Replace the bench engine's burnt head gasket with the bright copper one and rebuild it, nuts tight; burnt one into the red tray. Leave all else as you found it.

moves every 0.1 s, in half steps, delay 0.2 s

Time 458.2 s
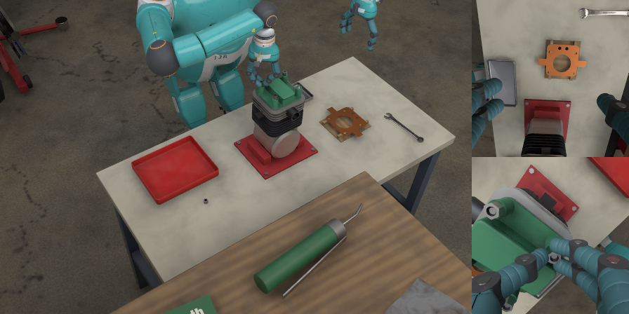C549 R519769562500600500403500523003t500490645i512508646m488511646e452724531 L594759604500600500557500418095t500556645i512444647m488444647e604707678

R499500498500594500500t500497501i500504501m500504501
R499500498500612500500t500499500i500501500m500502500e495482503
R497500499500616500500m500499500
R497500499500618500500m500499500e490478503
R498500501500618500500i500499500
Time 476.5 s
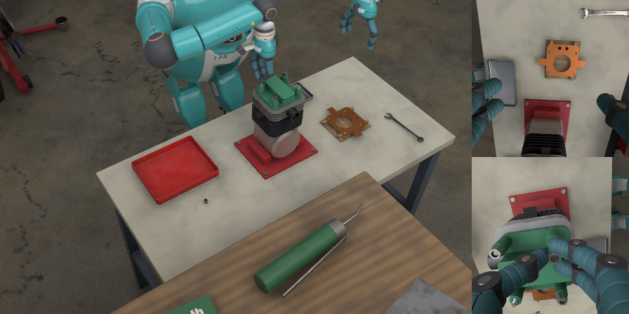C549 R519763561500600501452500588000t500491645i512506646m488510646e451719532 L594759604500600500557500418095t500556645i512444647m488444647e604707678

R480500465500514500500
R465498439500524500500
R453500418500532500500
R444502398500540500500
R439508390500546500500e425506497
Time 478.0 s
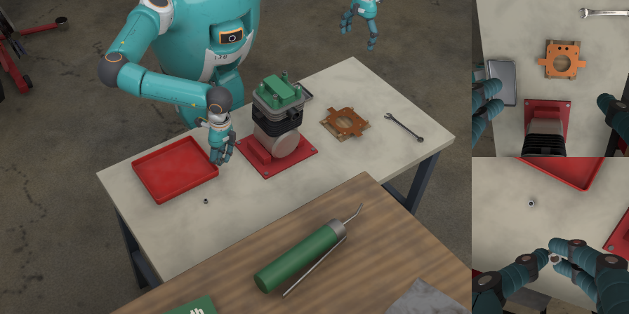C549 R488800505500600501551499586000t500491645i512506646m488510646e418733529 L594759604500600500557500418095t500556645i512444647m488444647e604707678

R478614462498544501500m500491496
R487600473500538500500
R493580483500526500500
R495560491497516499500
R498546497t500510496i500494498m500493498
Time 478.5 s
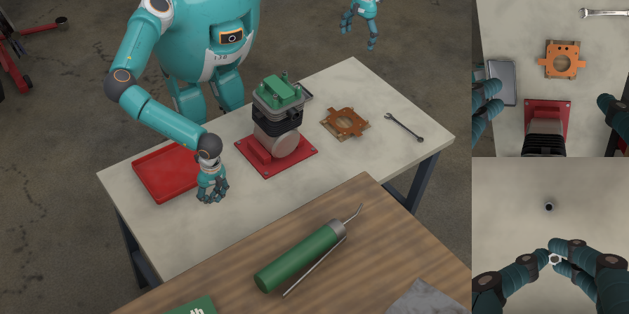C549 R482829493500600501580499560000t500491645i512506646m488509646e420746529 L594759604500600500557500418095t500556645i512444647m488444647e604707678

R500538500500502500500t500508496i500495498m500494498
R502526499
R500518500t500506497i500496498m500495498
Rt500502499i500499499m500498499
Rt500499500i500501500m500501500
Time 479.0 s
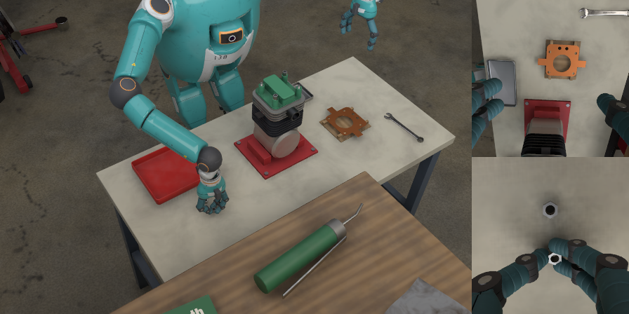C549 R482839493500600501583500556000t500491645i512506646m488510646e422753529 L595759604500600500557500418095t500556645i512444647m488444647e604707678

R500502500t500498500i500502500m500502500
Rt500497500i500503500m500503500
Rt500495500i500504500m500504500
Rt500490500i500511500m500510500
Rt500488501i500512501m500511501
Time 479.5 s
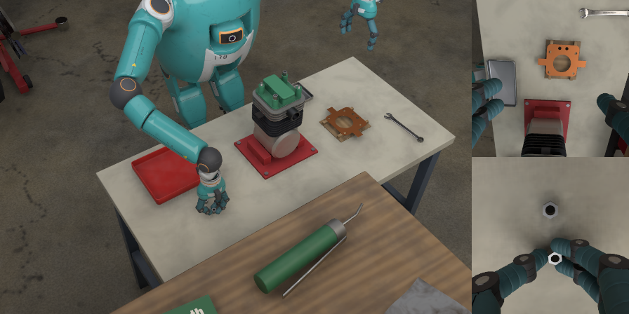C549 R482840493500600500583500556004t500489645i512509646m488512646e422753529 L594759604500600500557500418095t500556645i512444647m488444647e604707678

Rt500489501i500508501m500511501
Rt500492501m500508501
Rt500497501m500502501
Rt500503500i500498500m500497500
Rt500509498i500494499m500493499
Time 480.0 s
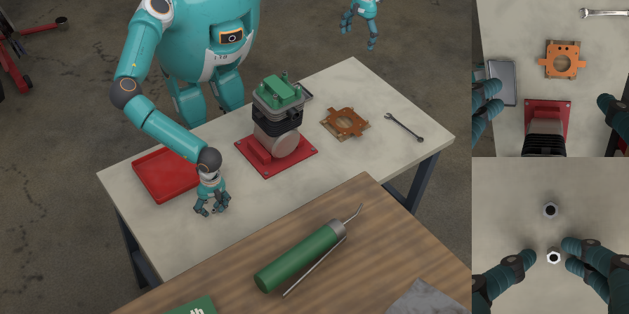C549 R482840493500600500583500556027t500477645i512519646m488523646e422753529 L594759604500600500557500418095t500556645i512444647m488444647e604707678

Rt500514496i500491497m500489497
Rt500512496i500492497
R500498500500502500500t500497502i500503501m500500501
R504480502500514500500t500493503e499482498
R505458504500530500500
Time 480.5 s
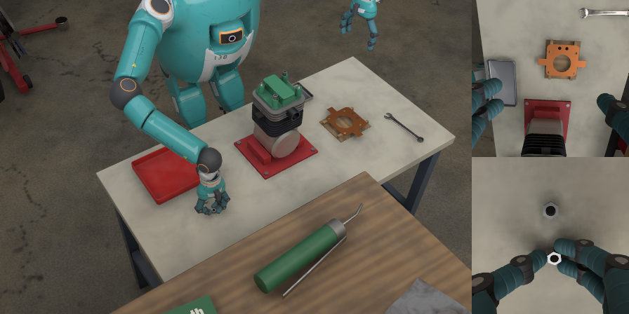C549 R482840493500600500583500556006t500489642i512511644m488513644e422754529 L594759604500600500557500418095t500556645i512444647m488444647e604707678

R508428509500552500500
R512402514500574500500
R520382523500590500500
R528376532501600502500e497440502
R537376544501604502500e505442501
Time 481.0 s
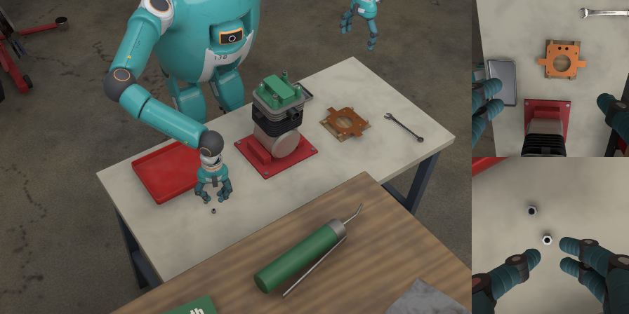C549 R484822495501600500599499514018t500482645i512517647m488517646e420746529 L594759604500600500557500418095t500556645i512444647m488444647e604707678

R545380550501604502500e519446501
R548386555501604502500e522452501
R552384558500604500500e532446503
R551388561502606499500
R554390561502606499500
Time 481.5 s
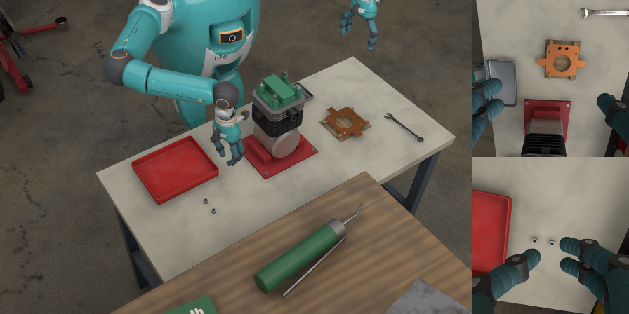C549 R495790508500600500569500428019t500481645i512517647m488517646e422731529 L594759604500600500557500418095t500556645i512444647m488444647e604707678

R560408569501606502500e555420515
R568422579501608502500e562402527 Le500500500
R576446588500608500500e567406536
R582472594500604500500e573430534
R579488589500594500500e575454531
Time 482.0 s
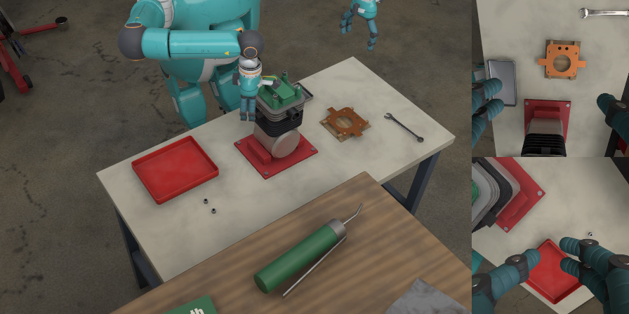C549 R511764527500600500478500402019t500481645i512517647m488517646e435712533 L595759604500600500557500418095t500556645i512444647m488444647e604707678

R571496579502582499500e569470527
R548512555502562499500
R527514531500540500500
R509520511500520500500
R502524503
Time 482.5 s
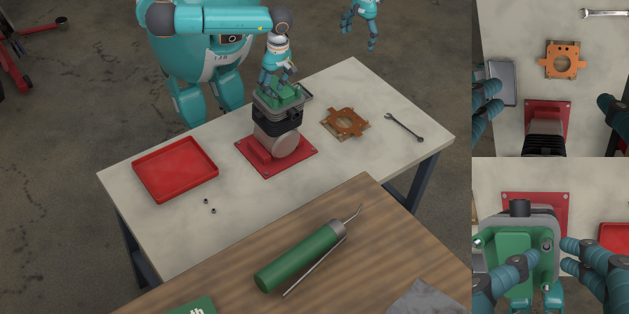C549 R528763547500600500419500441019t500481645i512517647m488517646e453700541 L595759604500600500557500418095t500556645i512444647m488444647e604707678

R500524500
R500522500
R500514500
hold
hold
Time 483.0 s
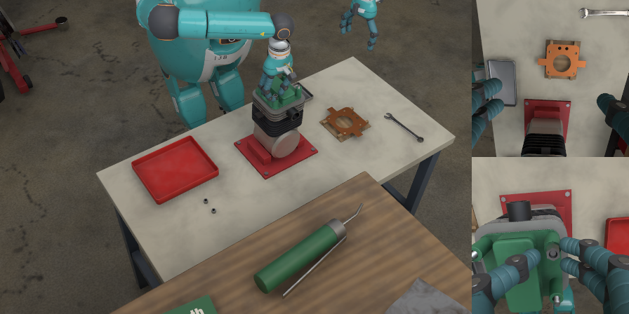C549 R529769548500600500416500446019t500481645i512517647m488517646e455702540 L595759604500600500557500418095t500556645i512444647m488444647e604707678

R501500497t500502500i500498500m500498500
R500498496t500504500i500495500m500495500
R501498497t500504500
Rt500504500i500495500m500495500
Rt500504500i500495500m500495500
Rt500504500i500495500m500495500
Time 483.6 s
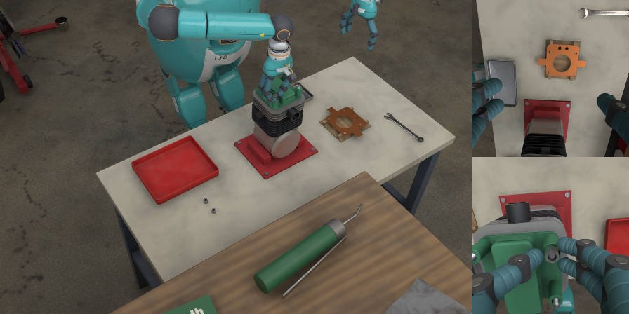C549 R529769547500600500416500446012t500484645i512514647m488514647e455702540 L594759604500600500557500418095t500556645i512444647m488444647e604707678

R500500500500490500500t500504500i500495500m500495500
R500500500500472500500t500499500i500495500m500499500
R498500501500438500500t500502499i500498499m500498499
R498502501500406500500t500507497i500495497m500494497e498514492
R498502501502392499500t500513494i500492495m500492496
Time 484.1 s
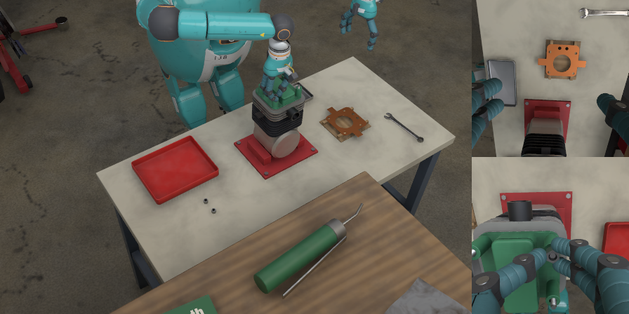C549 R529769547500600500421500438004t500488646i512509647m488509647e455703540 L594759604500600500557500418095t500556645i512444647m488444647e604707678

R498500501502388499500t500509496i500493497m500494497
R497500499500388500500i500495498m500495498e498516492
R496500498499388498500t500508497i500494498m500494498
R499500498500388500500t500510495i500493497
R498500497500388500500t500512495i500492497m500492497
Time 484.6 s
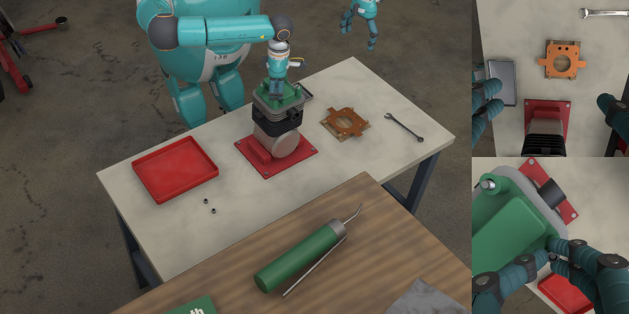C549 R528769548500600501505501400001t500489645i512507646m488507646e454707537 L595759604500600500557500418095t500556645i512444647m488444647e604707678

R498500497500388500500e499514494
R498500497500388500500
R500500496500388500500m500493497
R500500496500388500500e501516495
R500500496500388500500
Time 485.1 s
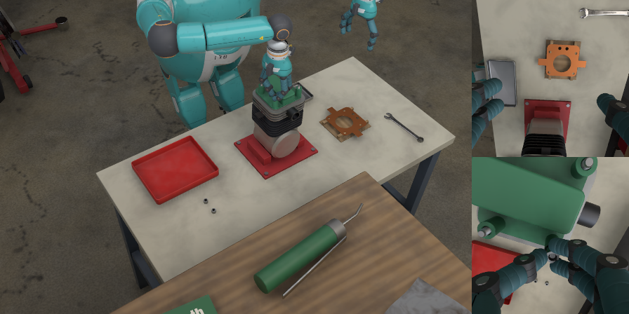C549 R528769547500600500593500463000t500489645i512507646m488507646e454713535 L594759604500600500557500418095t500556645i512444647m488444647e604707678

R501500497500388500500e502514496
R502500496500388500500
R502500496500388500500e503510498
R502500496500388500500
R503500498500388500500
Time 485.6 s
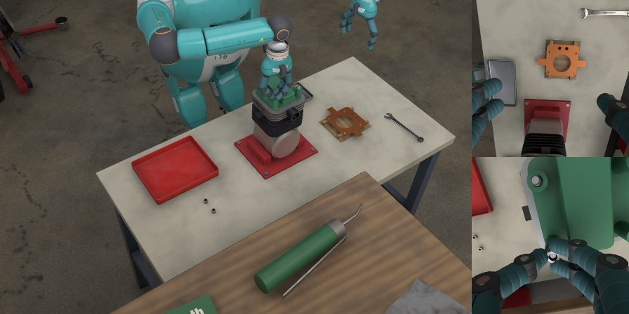C549 R528769547500600500586500552000t500490645i512507646m488507646e454717534 L594759604500600500557500418095t500556645i512444647m488444647e604707678

R503500498500388500500e502516496
R503500498500388500500
R503500501500388500500e503512498
R503500501500388500500
R503500501502386499500e502508499
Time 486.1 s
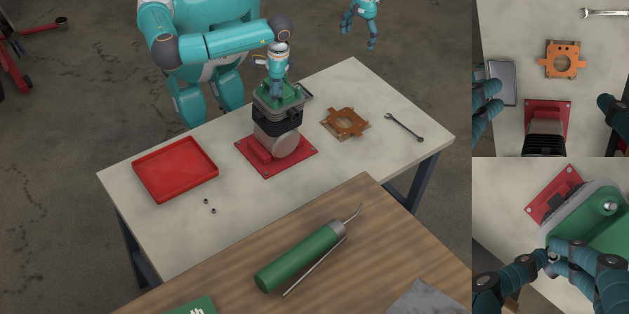C549 R528769546500600500499500600000t500490645i512507646m488507646e455721533 L594759604500600500557500418095t500556645i512444647m488444647e604707678

R501500502502388499500
R501500502499388498500
R501500502500396500500
R500500500500434500500t500507497i500495498m500495498
R498500501500474500500
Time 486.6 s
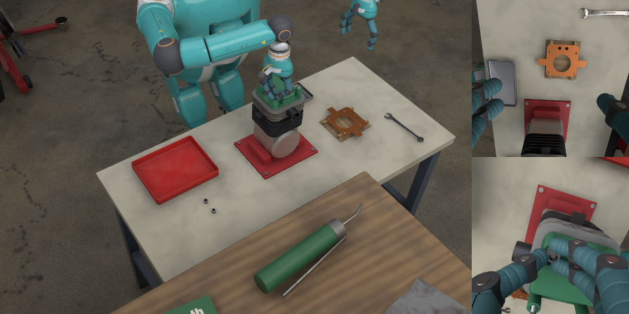C549 R529769547500600501414500550000t500490645i512507646m488507646e456724532 L595759604500600500557500418095t500556645i512444647m488444647e604707678

Re496492500
hold
R499500498t500509496
Rt500507497i500496498
R499502498500502500500t500502499i500498499m500498499
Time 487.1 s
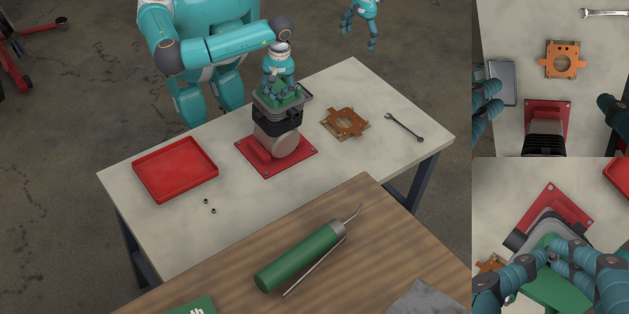C549 R529769547500600501403500522001t500489645i512507646m488507646e457724532 L595759604500600500557500418095t500556645i512444647m488444647e604707678

R499502498500504500500t500499500i500501500m500501500
R499500498500504500500t500498500i500502500m500502500
R499500498500514500500t500497500i500504500m500504500
R499500498500552500500t500496500i500505500m500505500
R499500498498592501500t500495500i500508500m500508500
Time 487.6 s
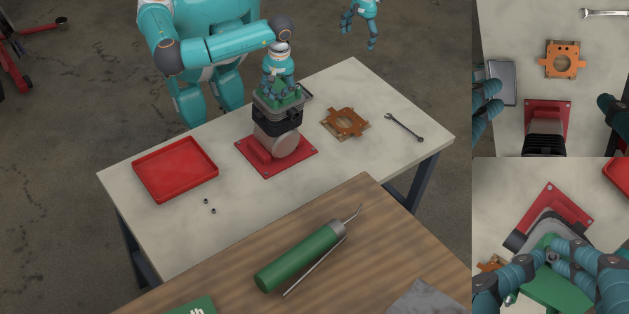C549 R529769547500600501403500525004t500487645i512508646m488508646e456724532 L594759604500600500557500418095t500556645i512444647m488444647e604707678

R499500498500612500500t500497500i500506500m500507500e497486502
R500500500500618500500
R497500499500618500500m500501500
R498500501500618500500e497488502
R498500501500618500500
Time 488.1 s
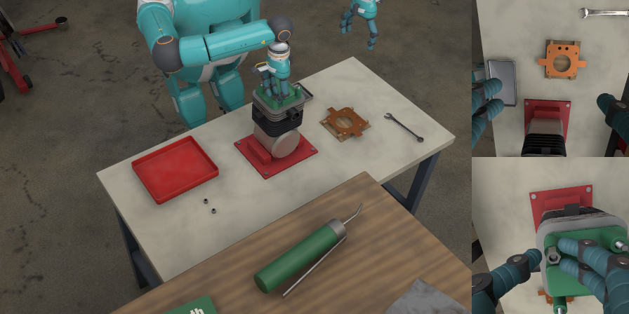C549 R528769547500600500459500591016t500483645i512516646m488517646e456722533 L594759604500600500557500418095t500556645i512444647m488444647e604707678

R498500501500618500500e498482504
R498500501500616500500
R500498500500616500500
R498498501500618500500e499480505
R498500501500618500500
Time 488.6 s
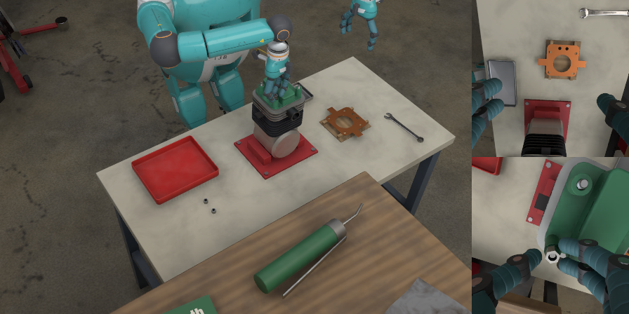C549 R528769547500600500569500572016t500483645i512516646m488516646e454718533 L594759604500600500557500418095t500556645i512444647m488444647e604707678

R499500503500618500500
R499502503500618500500e499482505
R501500502500616500500
R501500502500616500500
R501500502502618499500e500482504
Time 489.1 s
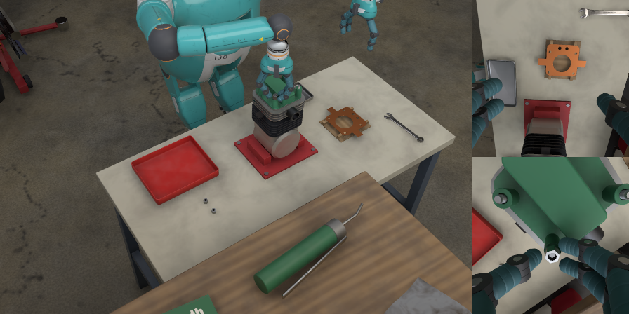C549 R528769547500600500598500483016t500483645i512516646m488516646e454714534 L595759604500600500557500418095t500556645i512444647m488444647e604707678

R501500502500618500500
R503500501500618500500
R504502502500616500500e503480510
R503498501500618500500
R502498499500618500500t500504500i500497500m500498500
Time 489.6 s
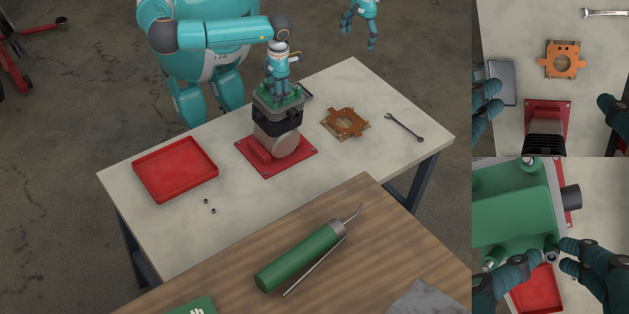C549 R528769547500600500531500405016t500483645i512516646m488516646e454709536 L594759604500600500557500418095t500556645i512444647m488444647e604707678

R500502500500618500500i500496500m500497500e502478511
R502500499500610500500t500505500m500497500
R501498502500568500500t500505500i500496500m500497500
R500500500t500505500i500496500m500497501
R500502500500492500500t500502500i500496500m500497501
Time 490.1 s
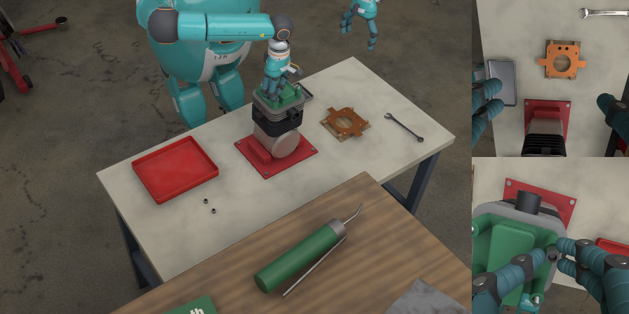C549 R529769547500600500435501424009t500487645i512513646m488514646e454703539 L594759604500600500557500418095t500556645i512444647m488444647e604707678

R499500498500472500500t500499500i500496501m500496501
R497500499500436500500i500501500m500495500
R497500499500404500500i500501500m500494500
R498502501500388500500t500502499i500498499m500498499e500516493
R500500500500386500500t500508497i500493498m500497498
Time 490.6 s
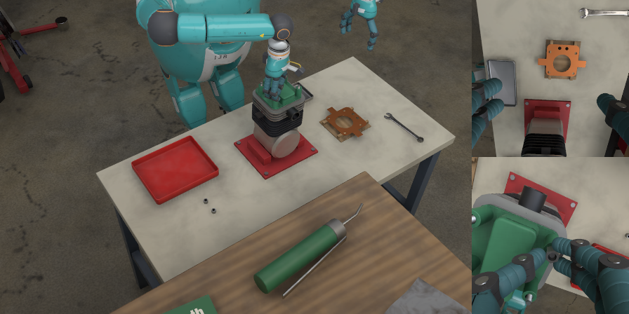C549 R528769547500600500460500408006t500487646i512510647m488510647e454705538 L594759604500600500557500418095t500556645i512444647m488444647e604707678

R500500500500384500500t500512495i500489496m500495497
R499500498500384500500t500514493i500488495m500492496e495518491
R498500497500384500500t500513494i500491496
R499498498500384500500i500492497
R501498497500384500500e499516494
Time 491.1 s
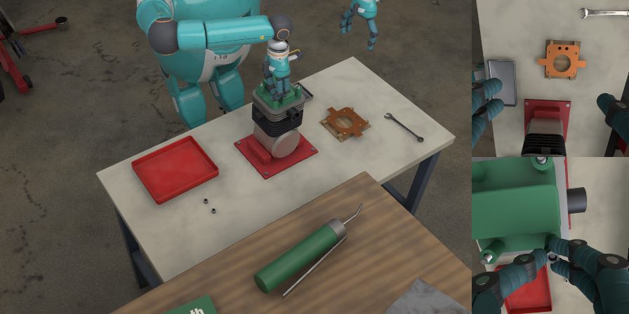C549 R528769548500600500560500420000t500489645i512507646m488507646e454710536 L594759604500600500557500418095t500556645i512444647m488444647e604707678

R501498497502384499500
R501498497502384499500e497514495
R501498497500384500500
R502500496500384500500
R502500496500384500500e502514496
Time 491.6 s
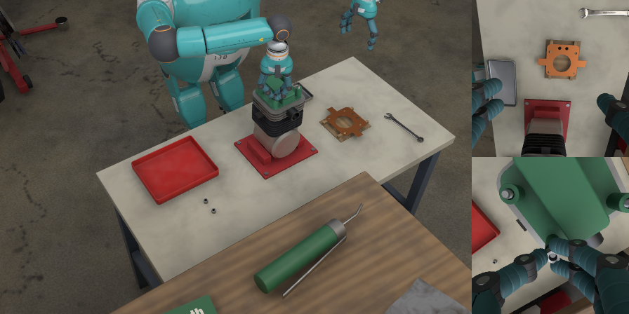C549 R528769547500600501599500514000t500490645i512507646m488507646e454715534 L594759604500600500557500418095t500556645i512444647m488444647e604707678

R503498498499384498500
R502498499499384498500
R502500499500384500500e503512498
R502500499500384500500
R503498501500384500500
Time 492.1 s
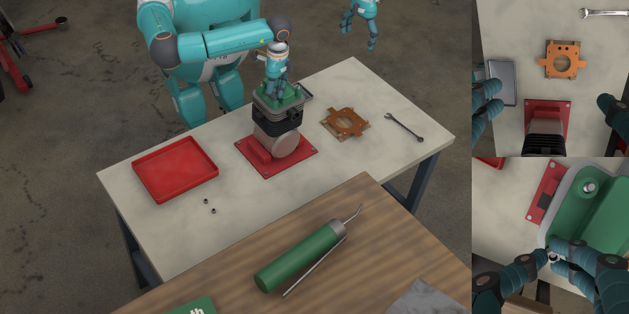C549 R528769547500600500525499597000t500490645i512507646m488507646e455720533 L594759604500600500557500418095t500556645i512444647m488444647e604707678

R503500501500384500500e506510499
R503500501500384500500
R501498502500384500500
R500500500499384498500e503512498
R500500500499392498500
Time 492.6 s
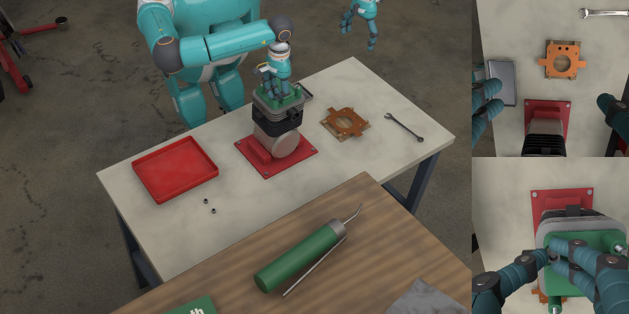C549 R529769547500600501434499576000t500490645i512507646m488507646e456722533 L595759604500600500557500418095t500556645i512444647m488444647e604707678

R498500501500432500500t500510496
R499500498500474500500t500511495i500491496
R499500498
hold
Rt500509496i500494497m500494498
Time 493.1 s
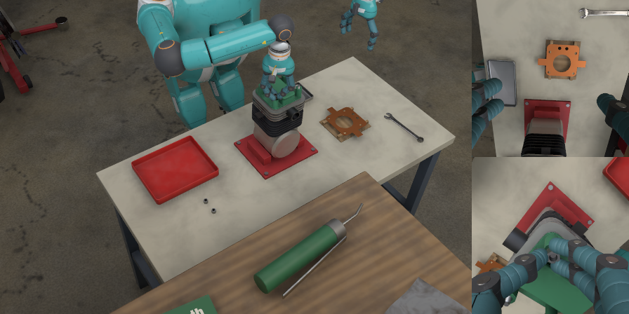C549 R529769547500600501402500522000t500490645i512507646m488507646e457725532 L595759604500600500557500418095t500556645i512444647m488444647e604707678

R499500498500502500500t500503499i500498499m500498499
R499500498500504500500t500499500i500501500m500501500
R499500498500506500500t500498500i500502500m500502500
R499500498500514500500t500497500i500503500m500503500
R499500498500552500500t500496500i500504500m500504500e498492501
R499500498500592500500t500495500i500508500m500507500
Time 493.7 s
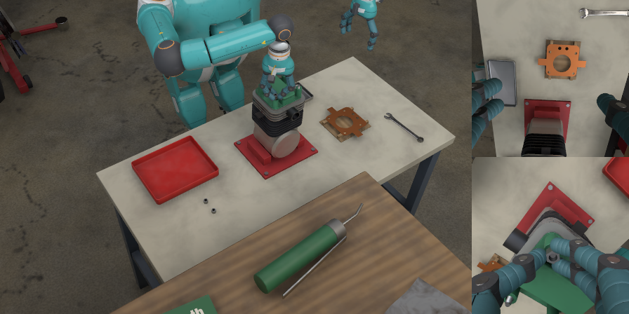C549 R529769547501600501403500526004t500488645i512508646m488509646e457725532 L595759604500600500557500418095t500556645i512444647m488444647e604707678

R499500498500612500500t500497500i500508500m500507500e497486502
R497500499501618502500i500505500
R498500501501618502500m500502500e498482504
R500500500500616500500m500499500
R500500500500618500500i500499500
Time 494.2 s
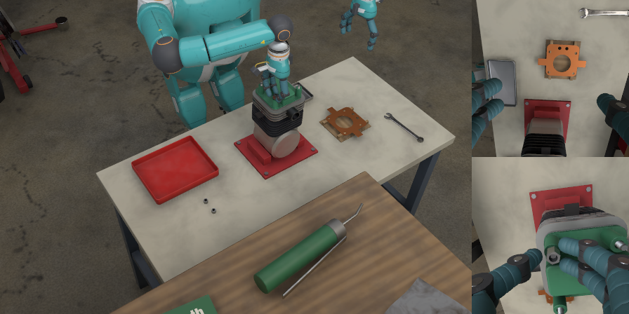C549 R528769547500600501459499591016t500483645i512516646m488517646e456722532 L594759604500600500557500418095t500556645i512444647m488444647e604707678

R498500501500618500500
R498500501500618500500e495484503
R498500501500618500500
R498500501500618500500e496480505
R498498501500618500500
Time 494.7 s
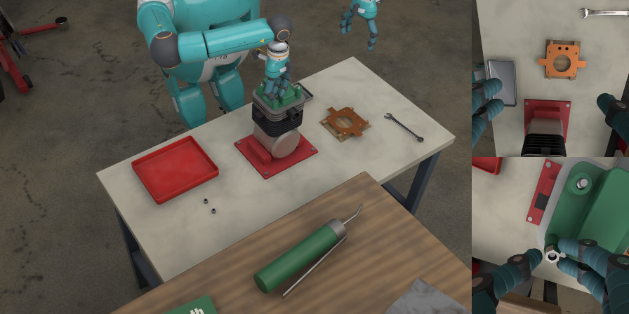C549 R528769547500600500570500572015t500483645i512516646m488516646e454718533 L594759604500600500557500418095t500556645i512444647m488444647e604707678

R499500503501618502500
R499500503501616502500e499482505
R501500502500616500500
R501500502500618500500
R501500502500618500500e499482505
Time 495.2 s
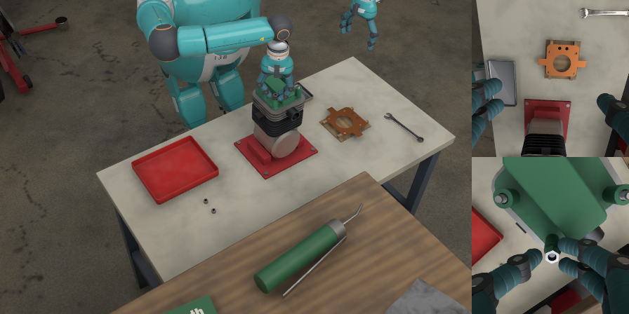C549 R528769547500600500596500473015t500483645i512516646m488516646e454713535 L595759604500600500557500418095t500556645i512444647m488444647e604707678

R501500502500618500500
R501500502500618500500
R503502501500618500500e501480509
R503498501500616500500
R503498501500616500500t500504500i500497500m500497500
